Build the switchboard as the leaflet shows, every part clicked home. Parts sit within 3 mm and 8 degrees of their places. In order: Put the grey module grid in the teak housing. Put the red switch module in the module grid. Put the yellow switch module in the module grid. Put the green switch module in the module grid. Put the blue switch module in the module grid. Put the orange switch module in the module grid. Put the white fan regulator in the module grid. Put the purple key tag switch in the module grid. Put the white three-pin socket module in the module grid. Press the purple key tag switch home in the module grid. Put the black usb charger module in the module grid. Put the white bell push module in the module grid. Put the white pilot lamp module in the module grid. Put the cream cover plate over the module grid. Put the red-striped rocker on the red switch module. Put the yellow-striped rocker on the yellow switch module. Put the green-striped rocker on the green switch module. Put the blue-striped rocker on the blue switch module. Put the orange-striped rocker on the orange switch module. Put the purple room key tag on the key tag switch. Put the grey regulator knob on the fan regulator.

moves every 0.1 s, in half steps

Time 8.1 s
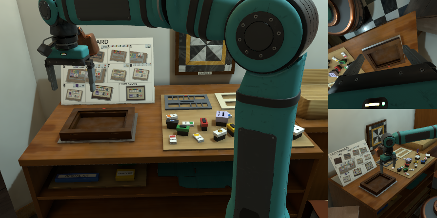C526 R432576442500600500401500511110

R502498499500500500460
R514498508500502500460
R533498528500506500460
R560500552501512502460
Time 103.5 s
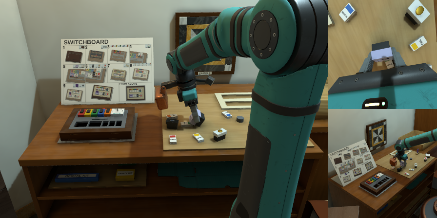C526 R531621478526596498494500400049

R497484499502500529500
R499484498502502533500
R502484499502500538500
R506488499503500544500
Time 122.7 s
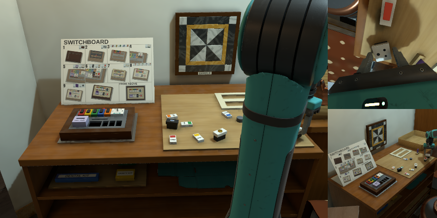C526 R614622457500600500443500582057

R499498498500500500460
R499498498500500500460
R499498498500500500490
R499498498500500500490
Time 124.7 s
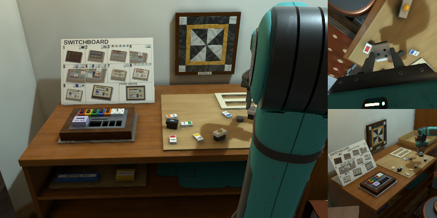C526 R576604459501600500415501553044

R360494506501438502500
R360496506501432502500
R358498507499428503500
R358500507499424503500
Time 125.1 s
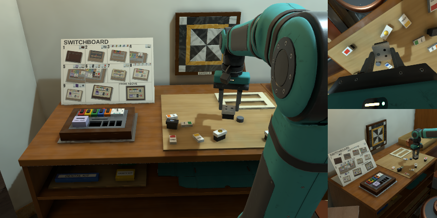C526 R552603460501600500402501518044

R360500506499422503500
R360500506499418503500
R361500507499418503500
R361498507499416503500
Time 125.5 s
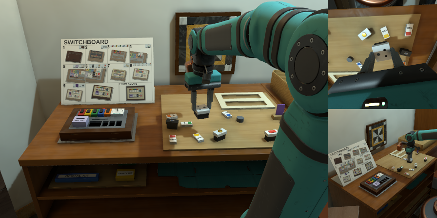C526 R529603461501600500404501471044

R360500506499418503500
R360500506499420503500
R358500507499422503500
R359500508499426503500
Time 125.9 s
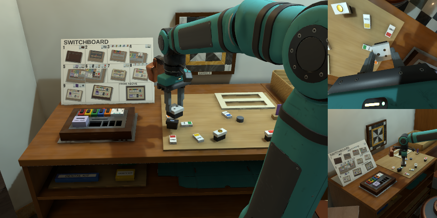C526 R506603462501600500427501431044

R359498508499430503500
R360498506499434503500
R360498506499440503500
R360500506501446502500
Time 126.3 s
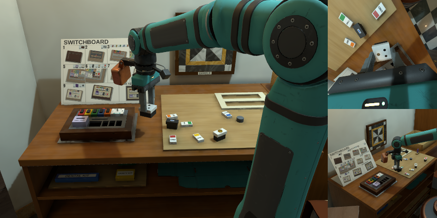C526 R482603464501600500460500409044

R361500507501450502500
R361500507501456502500
R361500507498460501500
R362502507498466501500
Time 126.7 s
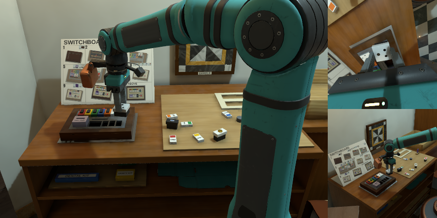C526 R459603465501600501485501401044

R367506506498468501500
R387518505499474503500
R411530503501480502500
R446536502
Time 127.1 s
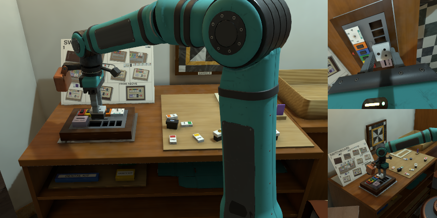C526 R439606466501600500501500400044

R475532500
R493520499
hold
hold
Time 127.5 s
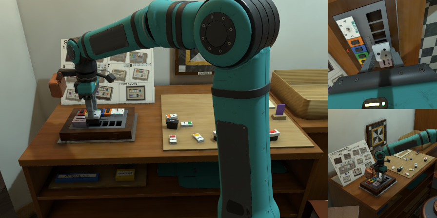C526 R436610466500600500503500400044

hold
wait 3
R504496500
hold
hold
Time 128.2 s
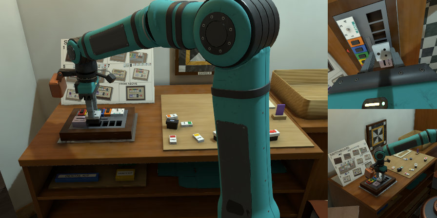C526 R436610466500600500503500400044

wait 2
R501502497
R499508498
R499514498
R500514500
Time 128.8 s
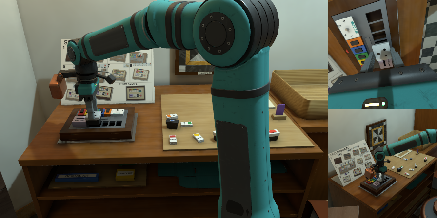C526 R436612466500600500503500400044

R502514499
R504514498
R504522498500500500500
R504528498
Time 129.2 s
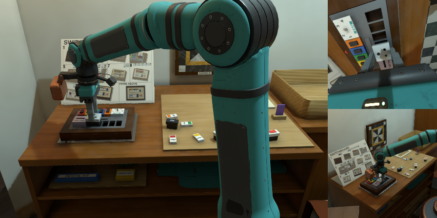C526 R436613467499600500503500400044

R501534497
R499536498
R496544497
R495546498
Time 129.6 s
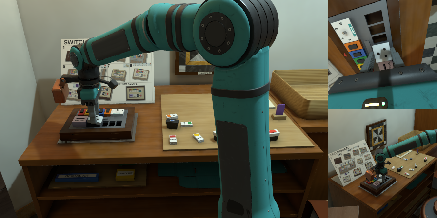C526 R437616467500600500503500400045

R492540498
R492532498
R494522497
R495512498
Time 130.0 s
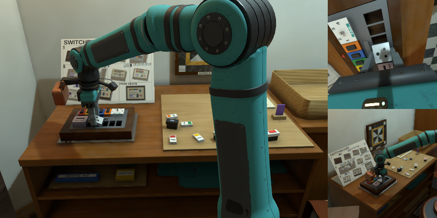C526 R437618467501600500504500400044

R494510497
hold
hold
R498500496
R501494497
R503492496
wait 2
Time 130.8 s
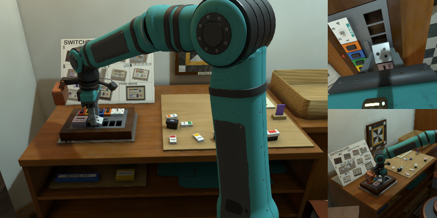C526 R437618466501600500503500400044

hold
R501494497
hold
R501500497
R501510497
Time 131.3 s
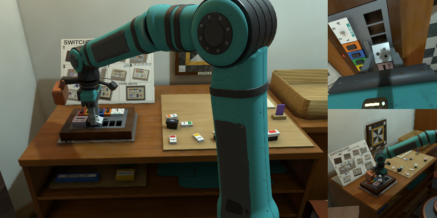C526 R437617466500600500504500400044

R501518497
R501520497
R503524496
hold
R503518496
R503508496
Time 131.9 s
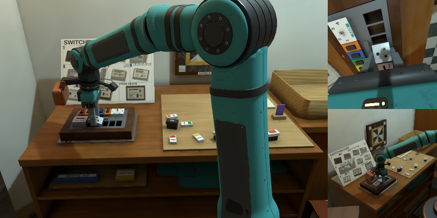C526 R437618466500600500504500400044

R503502496
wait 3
R503496496
R503492496
hold
hold
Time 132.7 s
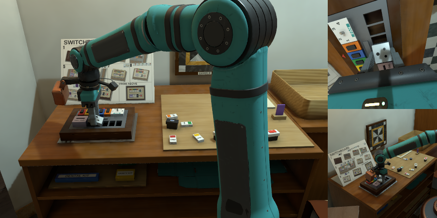C526 R437617466500600500504500400044

hold
hold
R496494497
R493492499
R493490499
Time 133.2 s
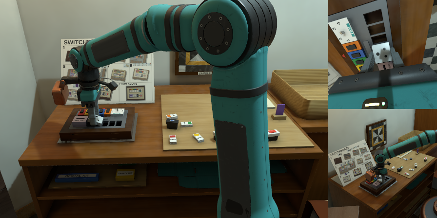C526 R437617466501600500504500400044

R495488498
hold
hold
R495492498
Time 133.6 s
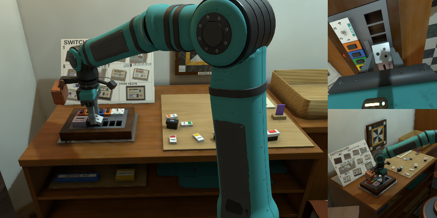C526 R437617466502600500503500400044

hold
hold
R502488499
R506486499
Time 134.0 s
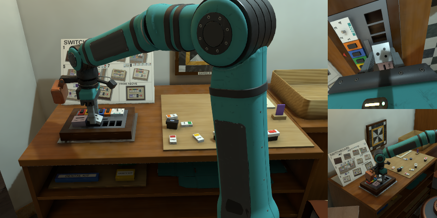C526 R436616466501600500503500400044

R507486501
R506494499
R504504500
R502512499
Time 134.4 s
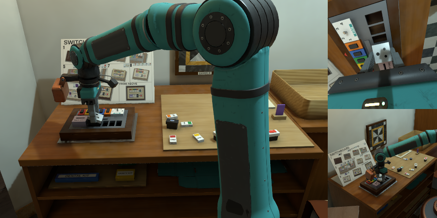C526 R437615467500600500504500400044

hold
R501504497
hold
hold
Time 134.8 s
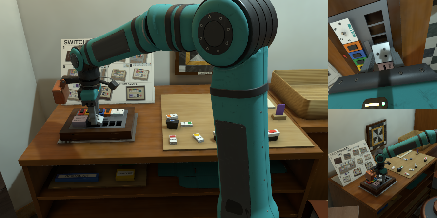C526 R437617467500600500503500400044

hold
R502506499
R502516499
R502524499
R504530498
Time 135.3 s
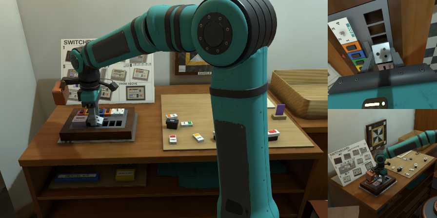C526 R437618467500600500504500400044

R505536497
R505544497
R505546497
R504540498
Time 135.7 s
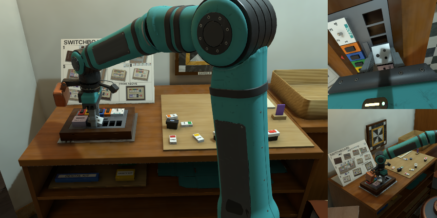C526 R437619467499600501504501400044

R504524498
R504514498
R504512498
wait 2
R503502496
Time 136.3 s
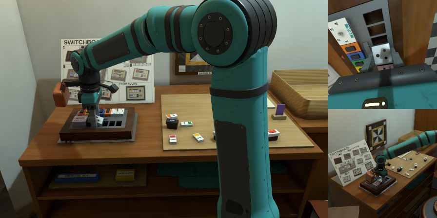C526 R437619467500600502504502400044

R503494496
R503492496
hold
hold
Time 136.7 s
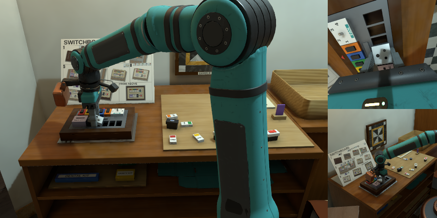C526 R437619467500600500503500400044

hold
hold
R502494499
hold
R502490499
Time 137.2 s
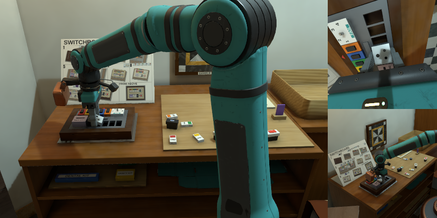C526 R437618467500600500503500400044

R502490499
hold
hold
hold
R498496496
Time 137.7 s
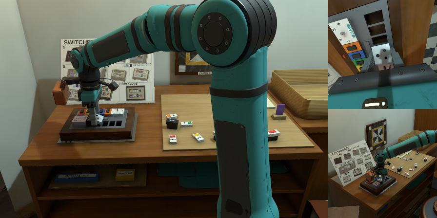C526 R437618467500600500503500400044

R495496496500498500500
R495492496
R498488496
R499488498
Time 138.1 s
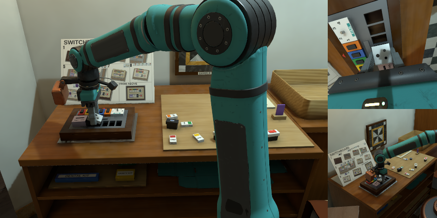C526 R437617467501600500504500400044

hold
R499494498
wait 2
R499502498
R499510498
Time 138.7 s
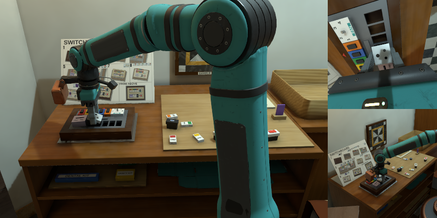C526 R437617466501600500504500400044

R499518498
R499522498
R499524498
R499524498
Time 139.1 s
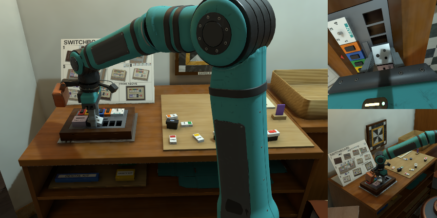C526 R437619467500600501504501400044

R497528499
R496534497
R496536497
R496534497
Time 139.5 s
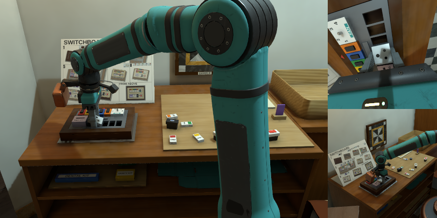C526 R437619467499600502504502400044

R498524496
R498512496
R498510496
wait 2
R499500498
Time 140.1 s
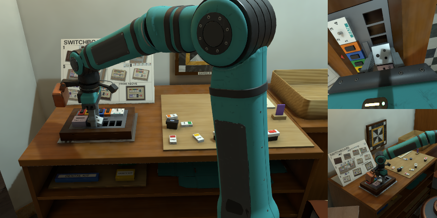C526 R437619467500600501504501400044

R501494497
R503492496
hold
hold
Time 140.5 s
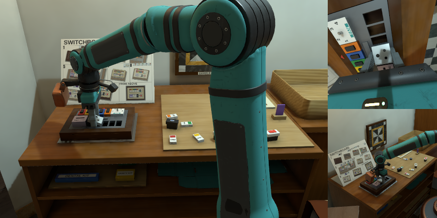C526 R437619466500600500504500400044

hold
R499494498
R496492497
R496490497
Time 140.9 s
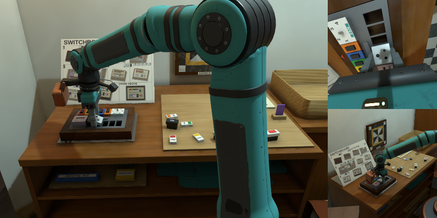C526 R437619466500600500504500400044

R496490497
hold
R499492498
R499494498
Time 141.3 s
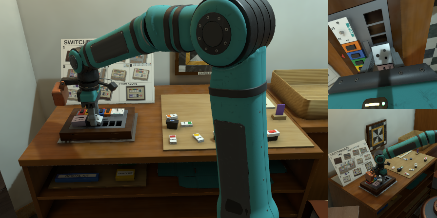C526 R437618466501600500504500400044

hold
hold
R502496499
R504492500
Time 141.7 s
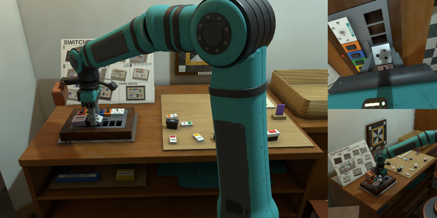C526 R437618466501600500504500400044

R504474500
R504458498
R502460499
R502474499500502500500
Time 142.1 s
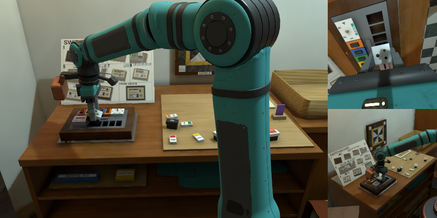C526 R437612467500600500504500400044

hold
hold
hold
R501506497
R501514497
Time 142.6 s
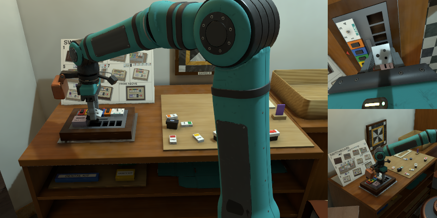C526 R437612467500600500503500400044

R501522497
R502522499
R502522499
R502520499
